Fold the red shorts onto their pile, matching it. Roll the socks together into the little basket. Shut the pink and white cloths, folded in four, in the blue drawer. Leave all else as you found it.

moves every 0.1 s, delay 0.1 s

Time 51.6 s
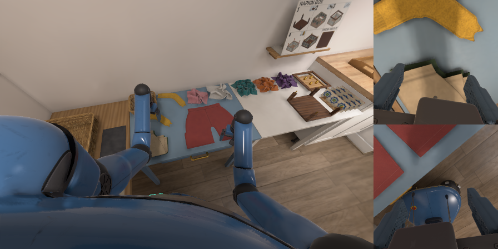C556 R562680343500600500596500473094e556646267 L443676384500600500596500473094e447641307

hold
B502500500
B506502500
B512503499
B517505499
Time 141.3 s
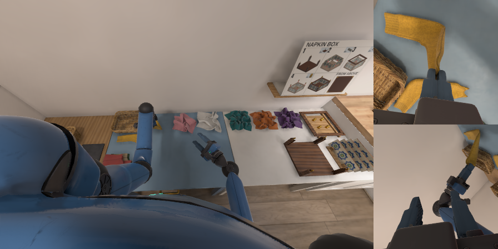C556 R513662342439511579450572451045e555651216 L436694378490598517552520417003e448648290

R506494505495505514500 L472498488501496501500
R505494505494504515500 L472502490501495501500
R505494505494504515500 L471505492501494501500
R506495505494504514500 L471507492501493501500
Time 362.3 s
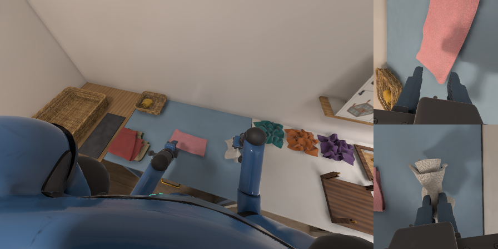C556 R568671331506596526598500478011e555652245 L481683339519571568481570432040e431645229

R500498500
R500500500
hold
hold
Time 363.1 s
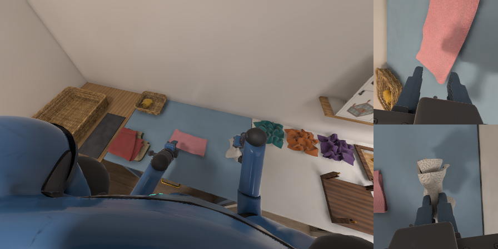C556 R569669331507596529597499478011e555652245 L481683339519571568481570431040e431645229

B478500500
L499498497501500500500 B465499500
B453499500
B445499499
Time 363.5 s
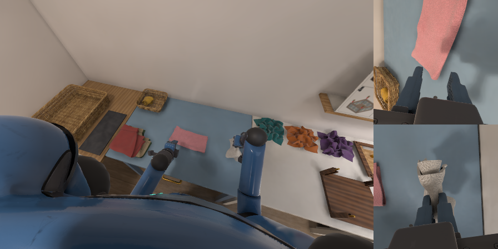C556 R568669330507596528597499478011e554652243 L481683338519571567481570431040e431644227

B441499499
B438499500
B439500500
B444500499
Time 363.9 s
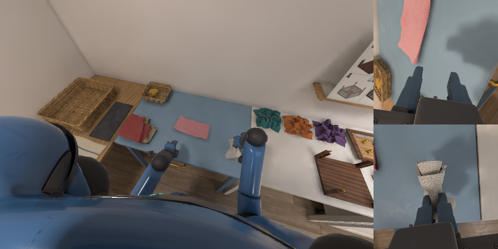C556 R569669331507596529597499478011e554652242 L481683339519571568481571432040e430645226

B451499499
B459499500
B470499500
B484500500
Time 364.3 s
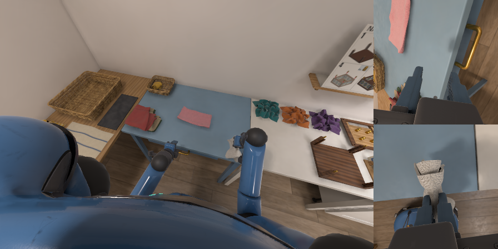C556 R569669331507595529597499478011e555652246 L482682339519571568481571432040e431645230

hold
hold
hold
hold
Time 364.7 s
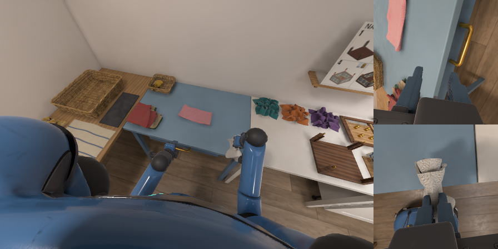C556 R569669331507596529597499478011e555652245 L481683339519571568481571432040e431644229

hold
hold
hold
hold
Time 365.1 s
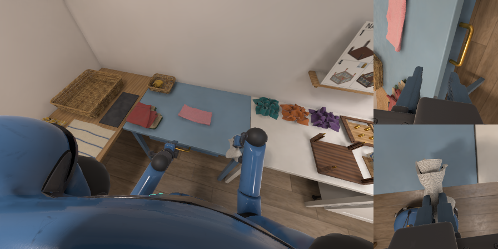C556 R569669331507596529597499478011e555652246 L481683339519571568481571432040e431645230

hold
hold
hold
hold
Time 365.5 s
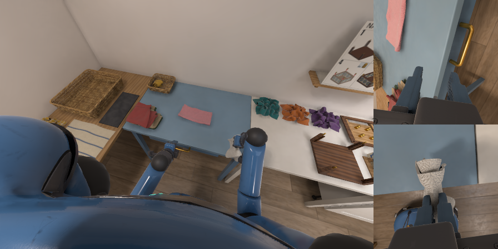C556 R569669330507596528597499478011e555652244 L481683339519571568481570432040e431644229

hold
L501510500
L501521501
L502529501
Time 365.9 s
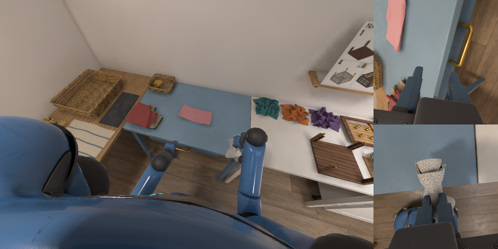C556 R569669331507596529597499478011e555652245 L481684339519571568481571432040e431645229

L502534500
L502536500
L503536501
L504535504
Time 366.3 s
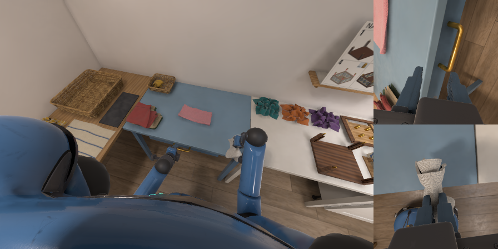C556 R569669331507596528597499478011e555652245 L482699339519571568481571432040e431645231

L505535507
L505531509
L505525508
L503514504
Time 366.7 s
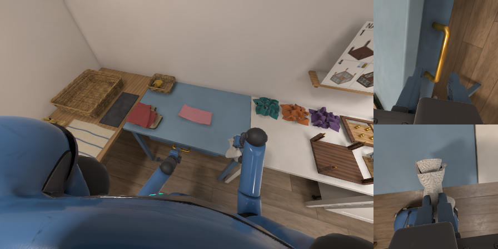C556 R569669331507596528597499478011e555652245 L484714342519571568481571432040e434648237

L501504501
hold
hold
hold
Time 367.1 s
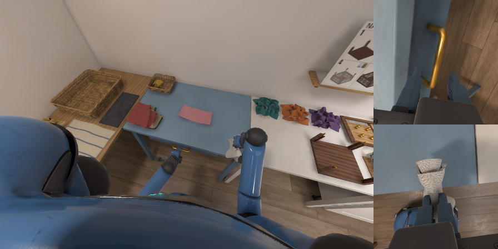C556 R569669331507596528597499478011e555652245 L485718343519571568481571432040e436649239

L505509508500500500495
L510518516
L509520518
L506518517500500500496
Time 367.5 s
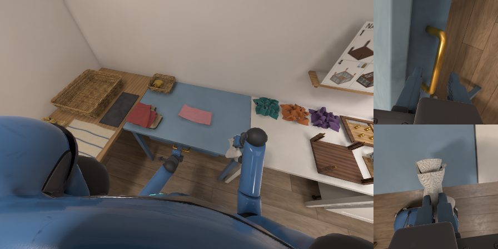C556 R569669331507596529597499478011e555652245 L487722347519571568481571432035e438650243

L504514514
L503510510
L502507506
L501504504
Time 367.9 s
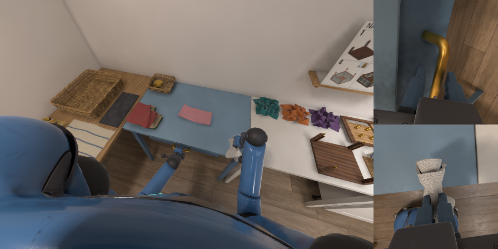C556 R569669331507596528597499478011e555652245 L490729353519571568481571432031e443652251

L500502502
hold
hold
L500500500500500500495
hold
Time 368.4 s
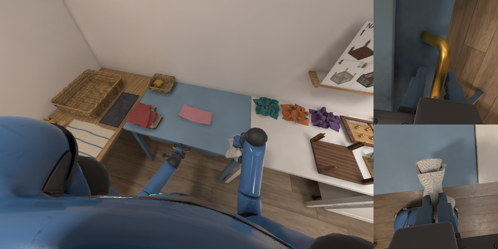C556 R569669331507596528597499478011e555652245 L490730354519571568481571432031e444652252

hold
L500499500500500500495
hold
L500500500500500500495
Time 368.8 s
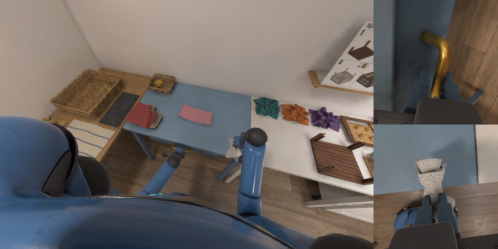C556 R569669331507596528597499478011e555652245 L490730354519571568481571432021e444652252

hold
L500499500500500500495
hold
L500498501501500500496
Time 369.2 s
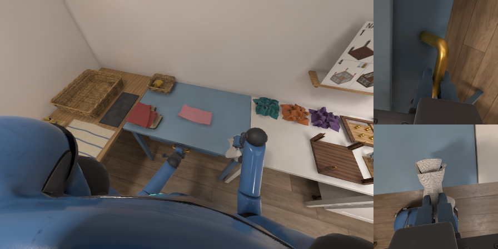C556 R569669331507596528597499478011e555652245 L490730354519571568480570432014e444652252

hold
L500498501500500500496
L500498501500500500505
hold
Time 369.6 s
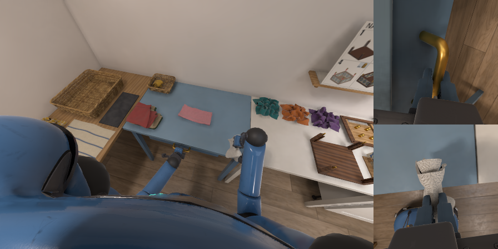C556 R569669331507596528597499478011e555652245 L490730354519571568480570432014e444652252

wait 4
L500499499
L499500497
L498500492
L497500488
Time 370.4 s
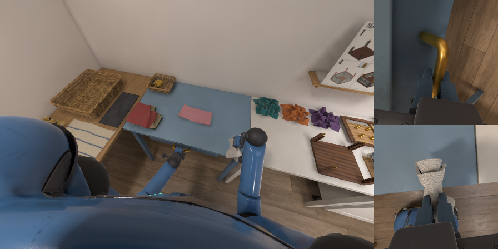C556 R569669330507596528597499478011e555652245 L490730353519571568480571432014e444652251

L496500484499500500500
L495500481498500500500
L494501478496500501500
L494501477495500501500
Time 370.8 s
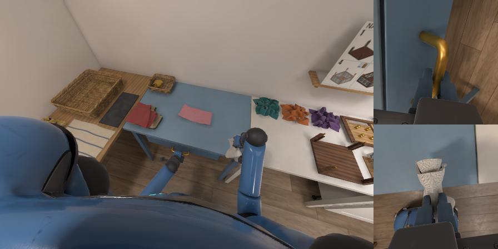C556 R569669331507596528597499478011e555652245 L488730346519572567480569431014e441651247

L494501477495500501500
L494500476496500501500
L494501475495500501500
L494501474495500501500
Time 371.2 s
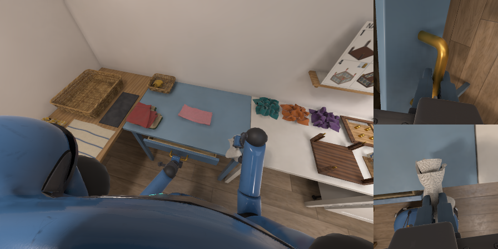C556 R569669331507596528597499478011e555652245 L485730336517576562479565427014e436649241

L494501473494500501500
L494501472494500501500
L494501473494500501500
L494500474495500501500
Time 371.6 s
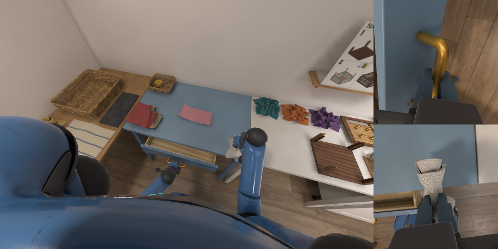C556 R569669331507596528597499478011e555652245 L481730325515581556478558422014e430647236

L495500474495500501500
L495500476495500501500
L496500478496500500500
L497500479496500500500
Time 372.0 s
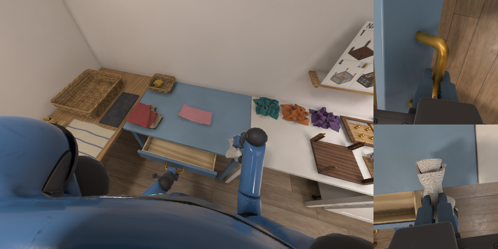C556 R569669331507596528597499478011e555652245 L478731313514585550476552418014e422643232

L497500481496500500500
L498500483497500500500
L498500485498500500500
L499500488498500500500
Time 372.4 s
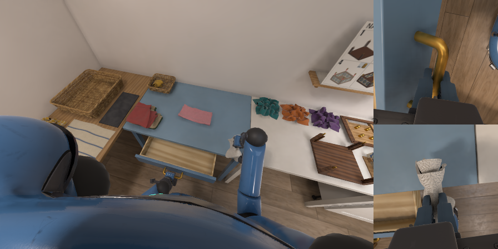C556 R569669331507596528597499478011e555652245 L476731306513588547476548416014e417641232

L501500493
hold
hold
hold
L500500495498500500500
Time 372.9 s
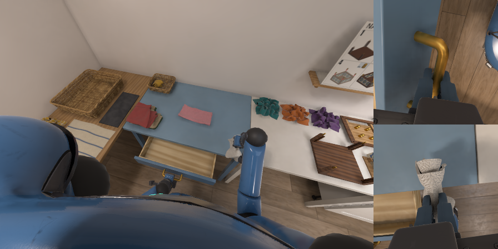C556 R569669331507596528597499478011e555652245 L475731304512588546476547415014e414640233

L497500491496500501500
L496500488495500501500
L496500487494500501500
L496501489495500501500
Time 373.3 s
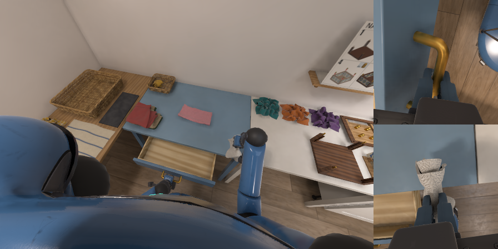C556 R568669331507596528597499478011e555652245 L473731300511591541475542413014e412639232

L497501491496500501520
hold
hold
hold
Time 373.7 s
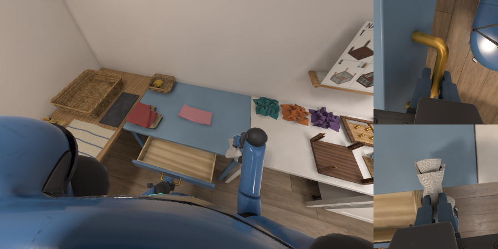C556 R569669331507596529597499478011e555652245 L473731297510593536474538411025e412639232

L500499500
hold
hold
hold
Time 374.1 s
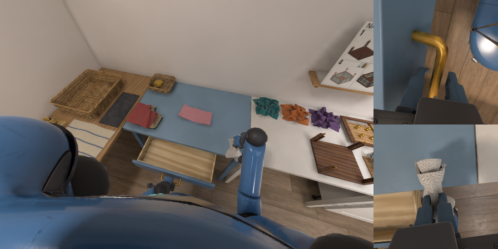C556 R569669331507596528597499478011e555652245 L473731297510593536474538411034e412639232

L499491495
L498481491
L497474490
R499500499 L497471492
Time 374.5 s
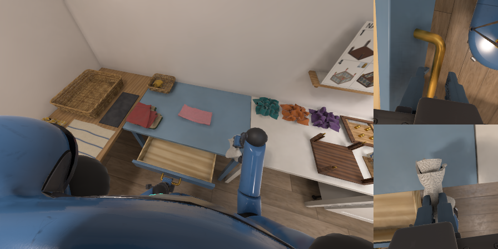C556 R569669331507596529597499478011e555652245 L472725295510593536474538411034e407637233

R496500498500500501500 L497468499499498500500
R492501496500500502500 L497466508499496499506
R486502492501501503500 L495465516498495499500
R480503489501501504500 L493465522498494498500
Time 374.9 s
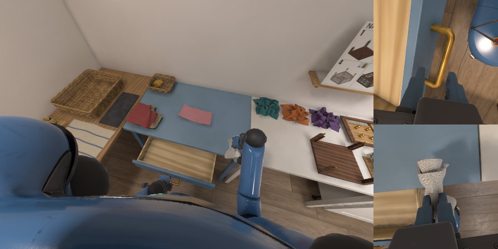C556 R566669329505596529597501478011e555652244 L470711295510593535478537410034e404633228

R476504489501501505500 L493466526498492498500
R472505489501501507500 L493469529498491498500
R470506491500500507500 L493472533498490497500
R470507494500500507500 L493475536498489496506
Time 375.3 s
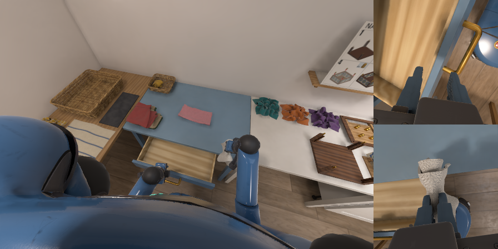C556 R553672324497595530597510476011e553653236 L467695310509594533493534406040e430638217

R470506496500500507500 L493477540498488495500
R469506498500500507500 L494479543498487494500
R465506500499500507500 L495480546497485494500
R462507501499500508500 L495481549497484493509
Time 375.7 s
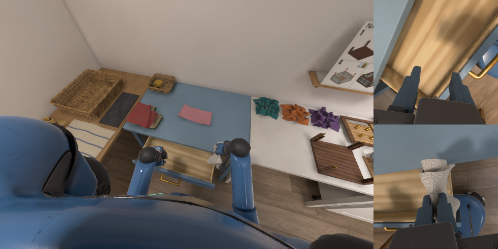C556 R541674323489595530595518476011e553653234 L465687325511594532511531406046e441645227

R459508502499499509500 L497482549497484493500
R457508503499499509500 L499484547498485493500
R456508504498500509497 L502486543498485493500
R457509504498500509500 L504487539498485493500
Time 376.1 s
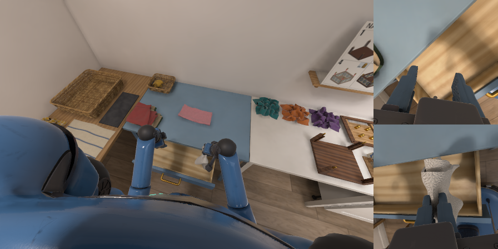C556 R523678324478594528593529476011e553653235 L464679346513594531537524410055e448652251

R458510505498499509500 L506489535499485494500
R460510506498499509500 L509491532499485495500
R464511506498499508497 L511492531499484495500
R467512506497499508500 L511492531499484495500
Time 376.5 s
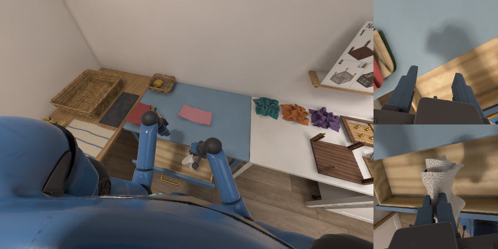C556 R503683327465591523588540476010e550652241 L468674364514594532561517423055e451652273

R470515507497499508500 L510492530499484495500
R473518507498498508500 L510493529499484495507
R478521506498498507500 L511493528499484495500
R482523506498498505500 L510494526500485495500
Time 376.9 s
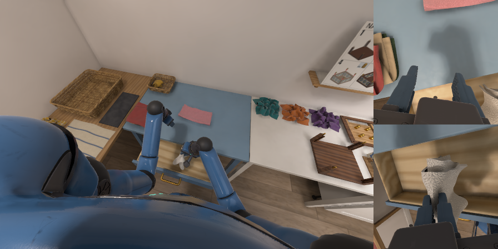C556 R492690329456588519585547476010e548652245 L472672375514593533577511438055e453650282

R488523504498498503500 L509495523500486496500
R493523502498498502500 L508495520500488496500
R495520502 L507495516500490497500
R497516501499499501500 L505497512500492498500
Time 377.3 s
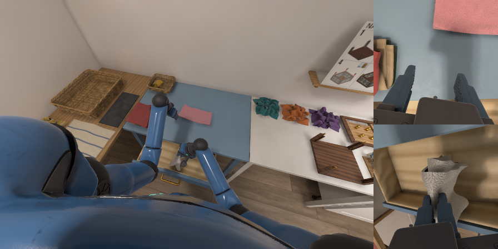C556 R487701331452587515583550476010e546651248 L476670385512593535589505455062e455648292

R499509500 L503498507
L500499502500499499500
hold
hold
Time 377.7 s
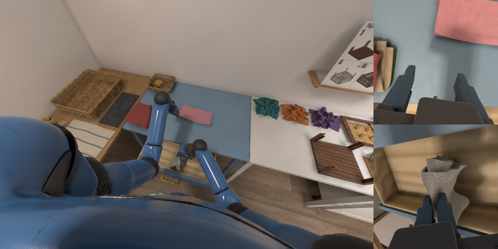C556 R486704331452587514583550477010e546651250 L477669388512593535591503460062e456646295

hold
hold
hold
hold
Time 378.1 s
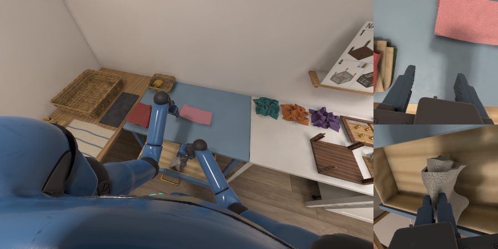C556 R486704331452587514583550477010e546651250 L477669388512593536591503460062e456646295

hold
R502506502500500501500
R505512503500500502500
R510512502501500502500
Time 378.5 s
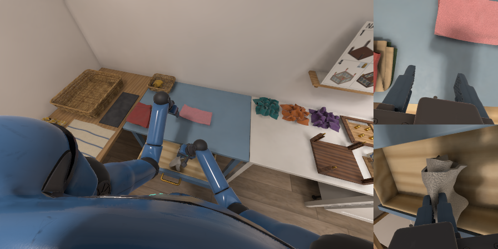C556 R487707332451586514583551477010e546651250 L477669388512593536591503460062e456646295

R514509499501500502500
R517508497
R520508496500500501500
R522510496
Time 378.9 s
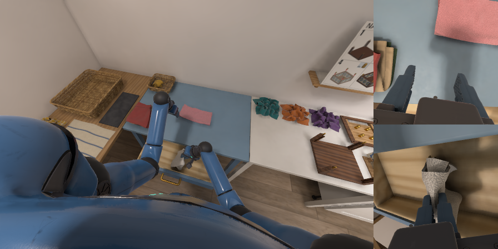C556 R493710331449585514582553477010e548651248 L477669387512593536591503460062e456646295

R523512495500500500500
R521512496500500499500
R518510497
R510506498500500499500
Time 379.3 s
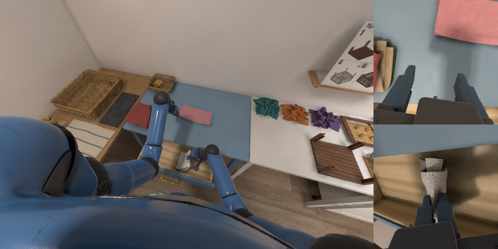C556 R504716329450585514582552477010e551652244 L477669387512593536591503460062e456646295

R503502499
hold
hold
hold
R506505498
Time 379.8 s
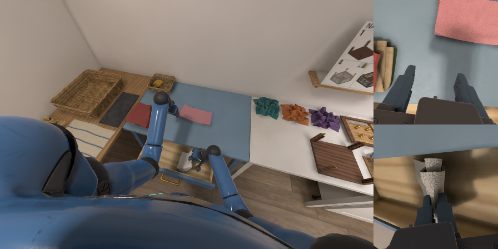C556 R505716329450586514583552477010e551652244 L477669387512593536591503460062e456646295

R512510496500500499500
R516513495
R517515496499500499500
R515515496
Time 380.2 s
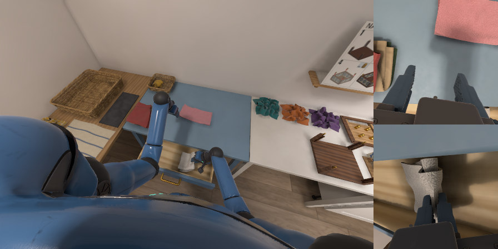C556 R511722327452586513583550477010e552652243 L477669388512593536591503460062e456646295

R511513497500500499500
R509512497
R508511497500501499500
R506510498
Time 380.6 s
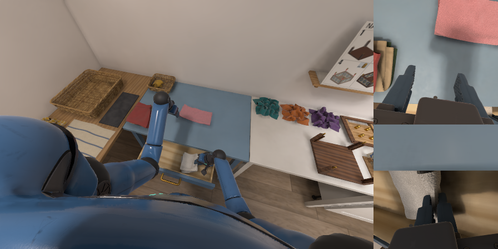C556 R515728326453587514584549476010e552652242 L477669387512593536591503460062e456646295

R504509499500500499500
R502505500
hold
hold
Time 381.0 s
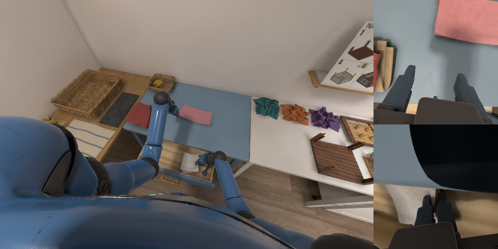C556 R516730326453587514584548476010e552652243 L477669388512593536591503460062e456646295

R500499500500500500520
hold
hold
hold
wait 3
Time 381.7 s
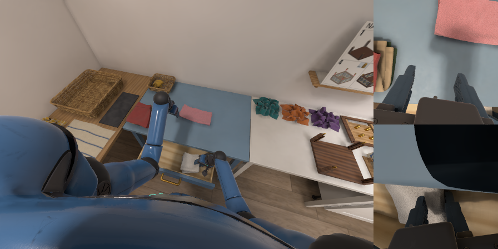C556 R516730326453587513584548476030e552652243 L477669387512593536591503460062e456646295

hold
R502496499
R505491498
R507487498
R508484497
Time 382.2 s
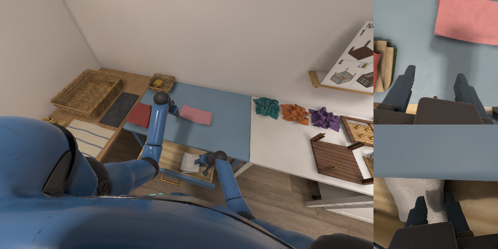C556 R517728325453587514584548476030e552652242 L477669387512593536591503460062e456646295

R510481497
R512478497
R514473496
R516469496
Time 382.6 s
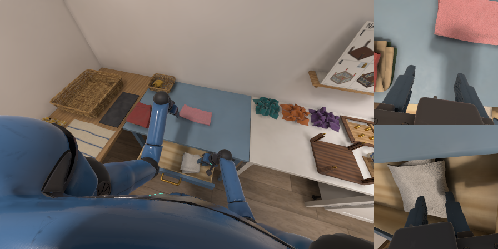C556 R522720324453587514584549476030e553653238 L477669388512593536591503460062e456646295

R516470496
R514475496
R508486497
R502496499
